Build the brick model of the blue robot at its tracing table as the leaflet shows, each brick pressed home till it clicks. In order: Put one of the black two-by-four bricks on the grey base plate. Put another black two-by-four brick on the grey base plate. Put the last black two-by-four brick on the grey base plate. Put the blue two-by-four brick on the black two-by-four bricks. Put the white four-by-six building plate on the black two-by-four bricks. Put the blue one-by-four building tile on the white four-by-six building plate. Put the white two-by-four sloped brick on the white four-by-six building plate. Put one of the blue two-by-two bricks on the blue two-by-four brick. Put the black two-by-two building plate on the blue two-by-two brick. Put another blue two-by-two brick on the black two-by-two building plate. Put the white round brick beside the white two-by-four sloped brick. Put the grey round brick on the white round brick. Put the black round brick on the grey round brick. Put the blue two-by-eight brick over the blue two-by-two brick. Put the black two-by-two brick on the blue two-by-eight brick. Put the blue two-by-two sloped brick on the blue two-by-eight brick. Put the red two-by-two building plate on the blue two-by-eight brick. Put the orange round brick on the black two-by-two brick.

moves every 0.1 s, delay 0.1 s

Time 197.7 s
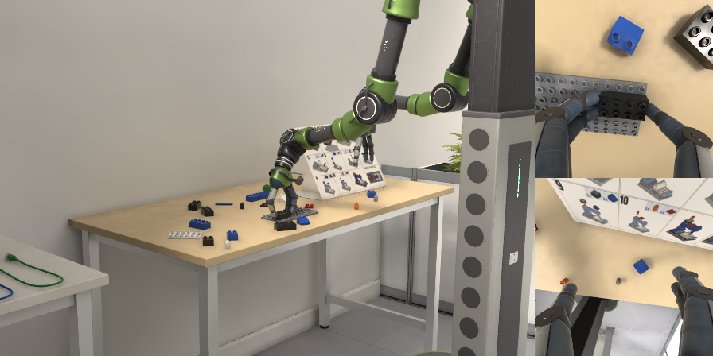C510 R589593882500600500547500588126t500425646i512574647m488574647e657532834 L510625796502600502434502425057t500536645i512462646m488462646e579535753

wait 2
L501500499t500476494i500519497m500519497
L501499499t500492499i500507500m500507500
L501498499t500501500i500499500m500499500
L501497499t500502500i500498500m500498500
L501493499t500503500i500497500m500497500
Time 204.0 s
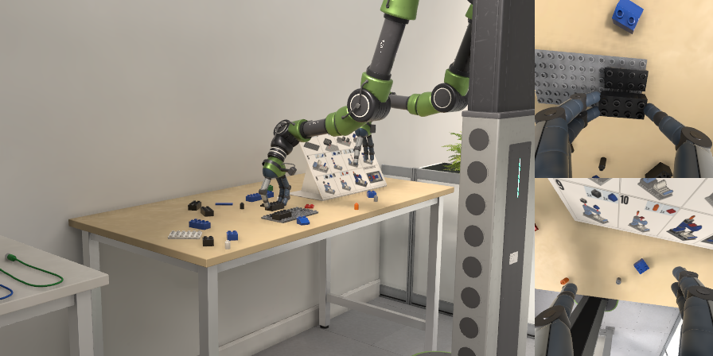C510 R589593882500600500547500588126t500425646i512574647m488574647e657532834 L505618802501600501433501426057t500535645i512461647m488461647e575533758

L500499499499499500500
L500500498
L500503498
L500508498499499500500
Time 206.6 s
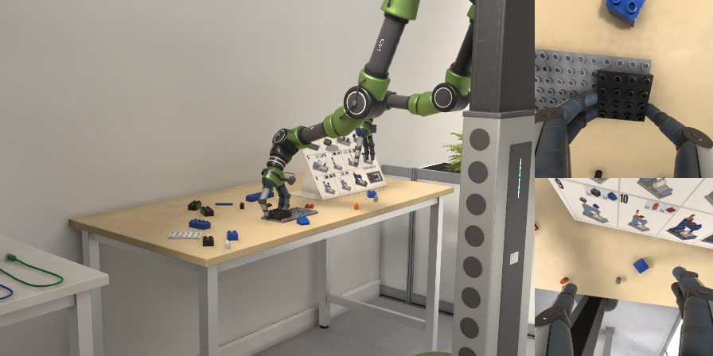C510 R590593882499600500547500588126t500425646i512574647m488574647e656532835 L504625801501600503434503425057t500535644i512461646m488461646e572532760

L502501500
hold
hold
L501501499499500501500
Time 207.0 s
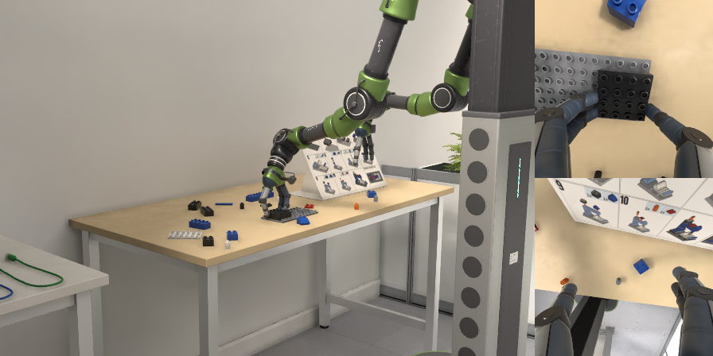C510 R589593882500600500547500588126t500425646i512574647m488574647e656532834 L504625801500600501434501425057t500535644i512461646m488461646e572532760

hold
hold
R508498494500493500500t500504500i500496500m500496500 L501500499t500477494i500519497m500519497
R514496490502484501500t500512500i500488500m500488500 L501499499t500492499i500507500m500507500
R510491493508475506500 L501498499t500501500i500499500m500499500
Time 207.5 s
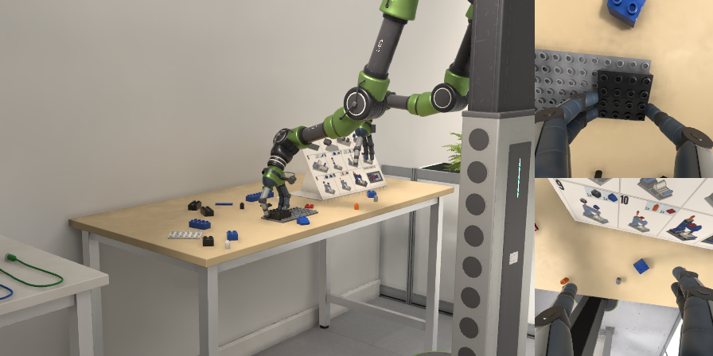C510 R590593882500600500547500589126t500426646i512573647m488573647e657532834 L504625801500600501434501425057t500535644i512461646m488461646e573532760

R500487501515468511500t500511499i500489499m500489499 L501498499t500502500i500498500m500498500
R487482510521464514500t500502500i500499500m500499500 L501493499t500503500i500497500m500497500
R479479516525462515500t500514501i500490501m500490501 L501487499t500503500i500496500m500496500
R475476520527461513500t500502500i500498500m500498500 L499476496500499500500t500515500i500488500m500488500
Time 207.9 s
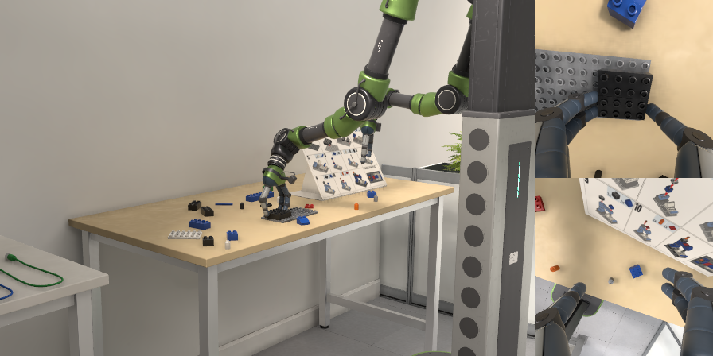C510 R590589883487598514514488598105t500438646i512560647m488560647e660534830 L504624801500600500434500425063t500539644i512458646m488458646e573533759

R474473521528461511500t500513501i500489501m500489501 L497467491500496500500t500514501i500490501m500490501
R475471521528460507500t500497499i500501499m500501499 L490459476500489500500
R477470522528460504500 L483455460500482500500i500498500m500498500
R479470522528459500500 L476457446500475500500
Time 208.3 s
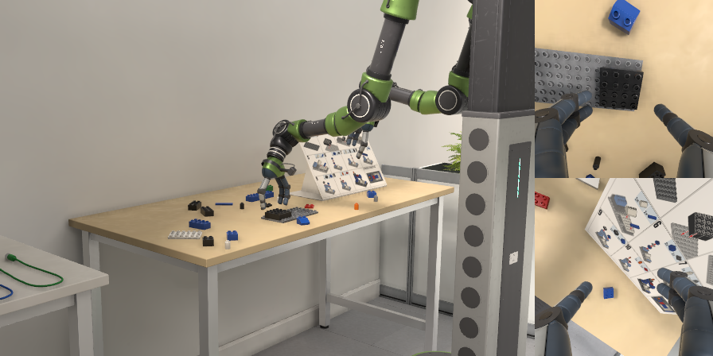C510 R582582889469590530482464591088t500448647i512553647m488553647e659534829 L503616799500600500437500422086t500552645i512448647m488448647e575534756

R482470521528459497500 L472460438500471500500
R485471520527459493500 L471465433500469500500
R488472519526460489500 L470468431499469500500
R492472519525460486500 L470471432499469500500
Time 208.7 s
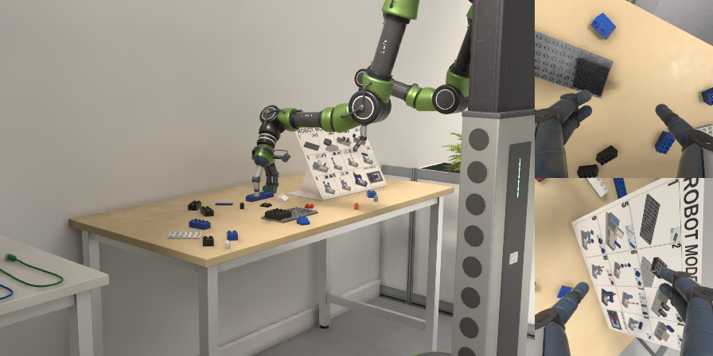C510 R575572897454580539443440556097t500442645i512557647m488557647e655533830 L494602779500600501465501407088t500553645i512448646m488448646e573534751

R495472519523460482500 L472474436499470500500
R499473517521461479500 L477480446499474500500
R501473516519462476500 L483486458499479500500
R503473514516463473500 L490492474
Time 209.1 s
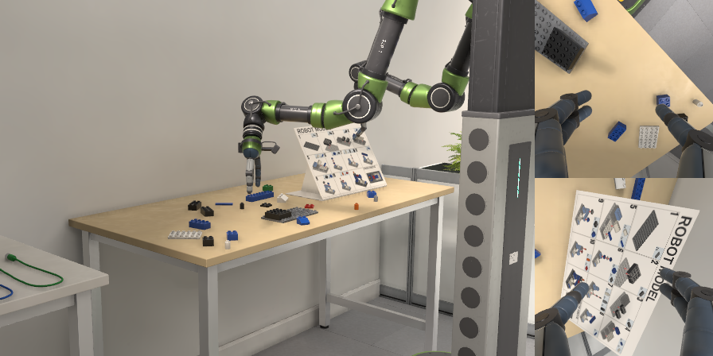C510 R573565902452579538420443517097t500442645i512557646m488557646e652532832 L486595762500600500491500400088t500553645i512448646m488448646e568533749

R504473513513464471500
R504472511510464469500 L499498495500497500500
R503472509506465468500 L501499499500499500500
R500471504501464468500 L501499500
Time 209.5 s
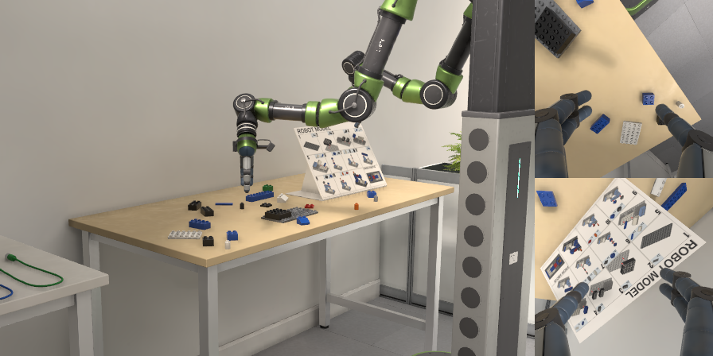C510 R574557906462586533408469476097t500442645i512557646m488557646e646529835 L483594756500600500503500400088t500553645i512448646m488448646e565532748

R497472501496464469500
R492475498490464471500
R488479497486466474500
R486485498484472479500
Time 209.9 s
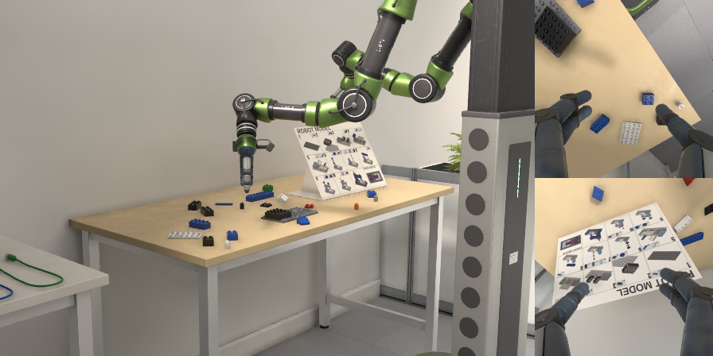C510 R573548907484597518421499438097t500442645i512557646m488557646e634522841 L483594756500600500503500400088t500553645i512448646m488448646e565532748

R486490499485479484500
R491495500490487490500
R496497500494493495500
hold
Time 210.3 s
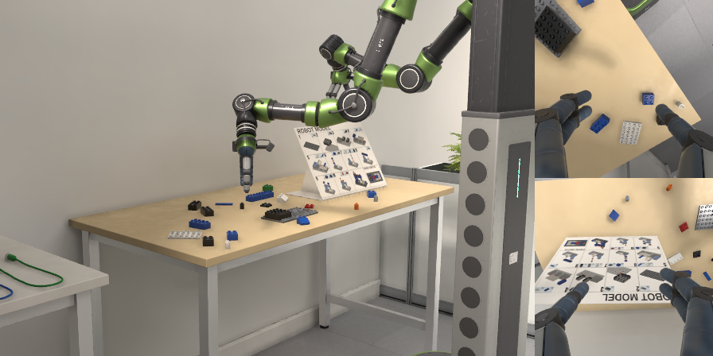C510 R569545906499600502436501423097t500442645i512557646m488557646e627516845 L483594756500600500503500400088t500553645i512448646m488448646e565532748

hold
hold
hold
hold
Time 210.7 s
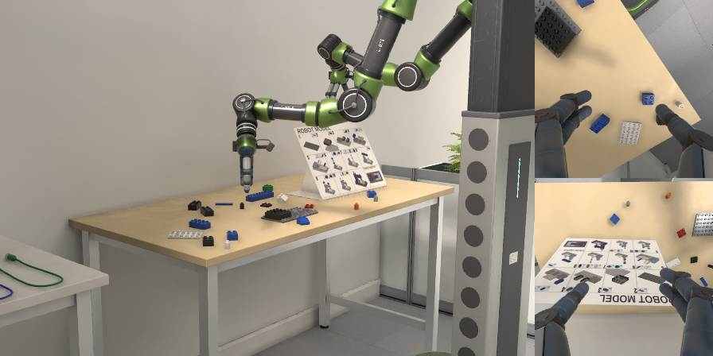C510 R569545906500600500438500421097t500442645i512557646m488557646e627515846 L483594756500600500503500400088t500553645i512448646m488448646e565532748

hold
R501500501
L502498500
R502500501
hold
L502499500
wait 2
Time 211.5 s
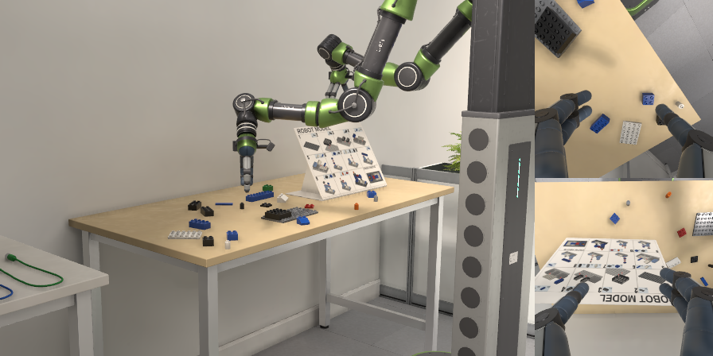C510 R569545907500600500438500421097t500442645i512557646m488557646e627515846 L483593756500600500503500400088t500553645i512448646m488448646e565532748

B502502503
B508506511
B517513523
B527521535
B535529546
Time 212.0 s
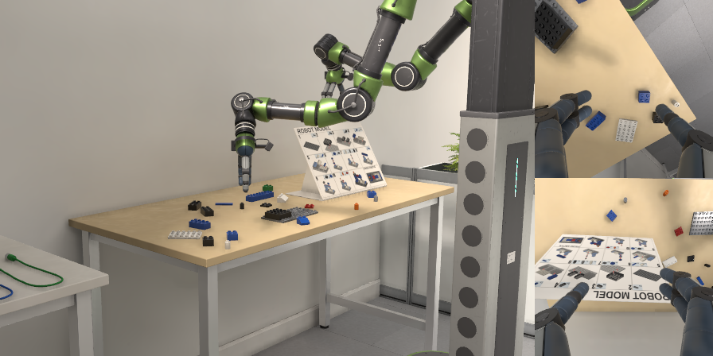C510 R562545905499600500441499419097t500442645i512557646m488557646e620515846 L481593751499600500506500400088t500553645i512448646m488448646e562532746

B541535555
B546539563
R500498497 B549542567
B550543569
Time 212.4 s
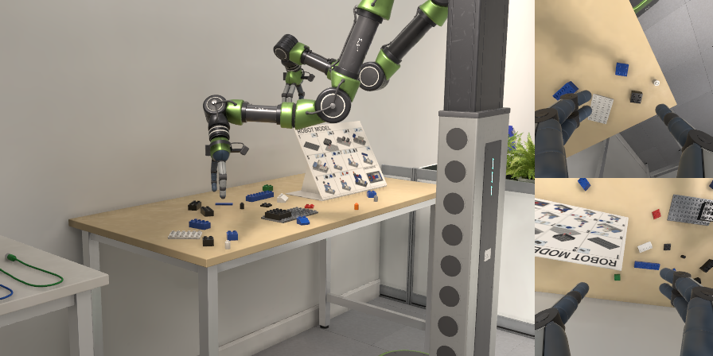C510 R518546893500600499454499411097t500442645i512557646m488557646e586514844 L461594729500600500521500402088t500553645i512448646m488448646e544532736

B549543569
B547541567
L502499500 B544538561
B539533553
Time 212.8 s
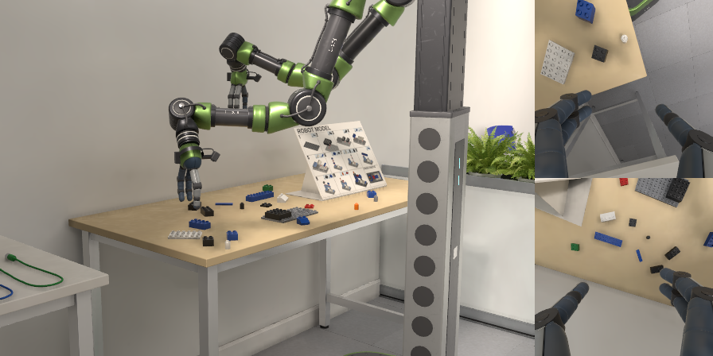C510 R468545867500600500472500404097t500442645i512557646m488557646e545515832 L445594695500600500540500408088t500553645i512448646m488448646e524532718

B533526544
B524519533
B515512521
hold
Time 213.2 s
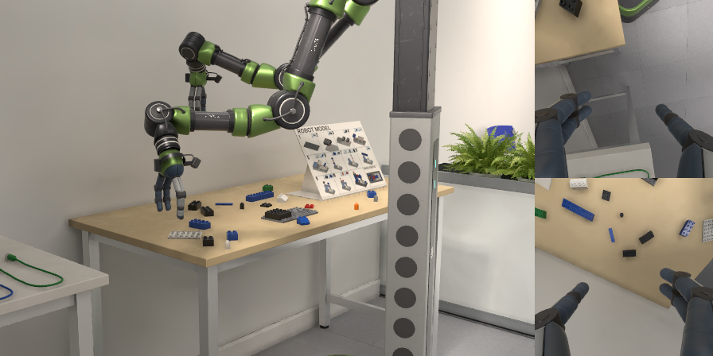C510 R437545844501600500485500401097t500442645i512557646m488557646e518515820 L436594671500600500552500414088t500553645i512448646m488448646e513532704

hold
hold
hold
hold
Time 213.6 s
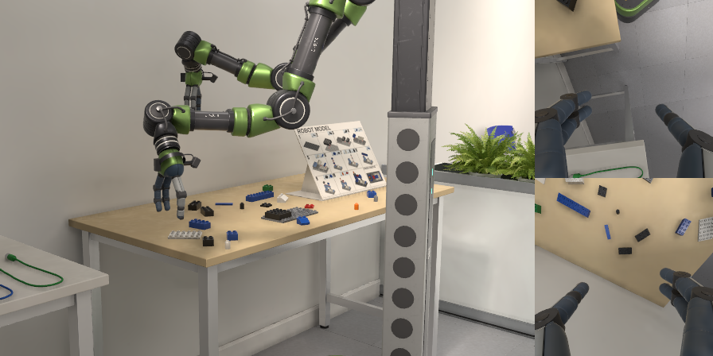C510 R436545842500600500486500401097t500442645i512557646m488557646e516515819 L438593668500600500553500415088t500553645i512448646m488448646e513532703

hold
hold
hold
hold
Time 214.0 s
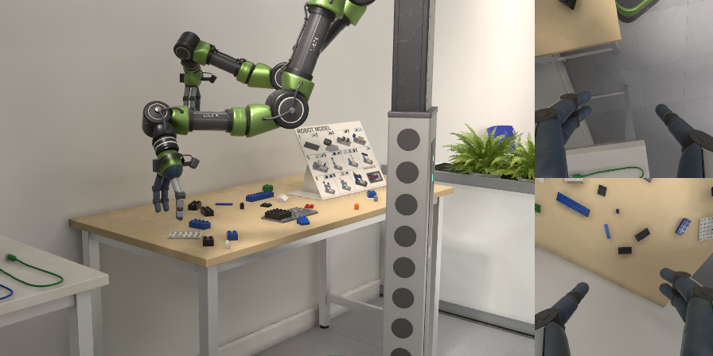C510 R435545841500600500486500401097t500442645i512557646m488557646e515515819 L436594668500600500553500415088t500553645i512448646m488448646e512532703

hold
hold
hold
hold
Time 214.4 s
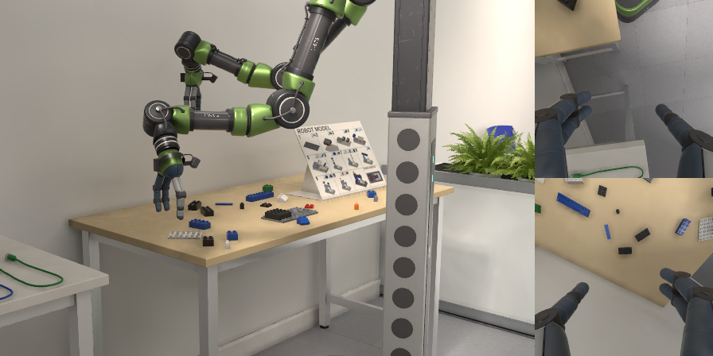C510 R435545842500600500486500401097t500442645i512557646m488557646e515515819 L437593668500600500553500415088t500553645i512448646m488448646e512532703

R501500500 L501500500
R502503501e499503500 L502503500e499504500
R502510501e499510500 L502510501e499511500
R502519501e499519500 L502518501e498519500
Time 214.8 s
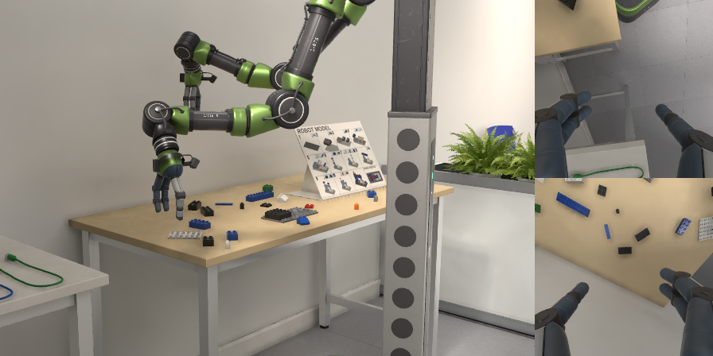C510 R435546842500600500486500401097t500442645i512557646m488557646e516516819 L437594668500600500553500415088t500553645i512448646m488448646e512533703

R502528501e499525500 L501527501e498525500
R501534501e500528500 L501533501e498528500
R501534500e500529500 L501533500e498528500
R501531500e499528500 L501531500e498528500
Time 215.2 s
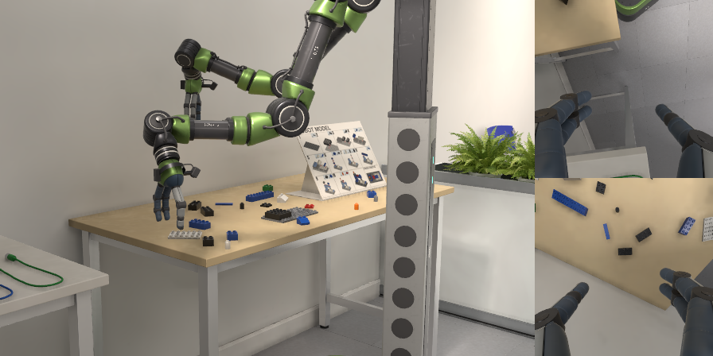C510 R435553842500600500486500401097t500442645i512557646m488557646e516522819 L437601668500600500553500415088t500553645i512448646m488448646e512539703

R502529500e499528500 L501528500e498528500
R502528501e499528500 L501527501e498528500
R502527501e499528500 L501527501e498528500
R502528501e499528500 L501528501e498528500
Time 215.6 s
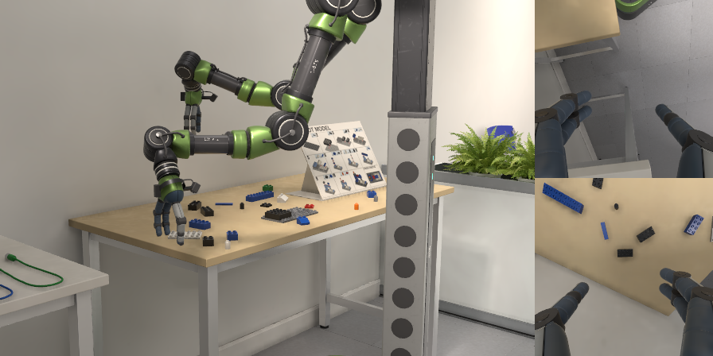C510 R435562842500600500486500401097t500442645i512557646m488557646e516531819 L437611668500600500553500415088t500553645i512448646m488448646e512548703

R501528501e498528500 L501528501e498528500
R501529501e499528500 L501528500e499529500
R501528501e498528500 L501527500e499529500
R502523500e497527500 L501523500e499529500
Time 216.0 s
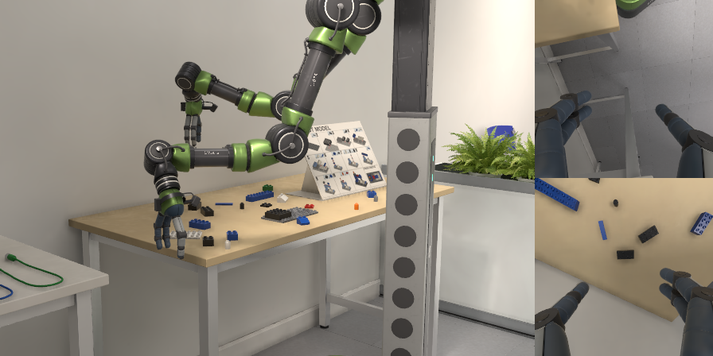C510 R435571842500600500486500401097t500442645i512557646m488557646e516539819 L437620668500600500553500415088t500553645i512448646m488448646e512557703

R502516500e497521500 L502516501e499523500
hold
hold
L501500500
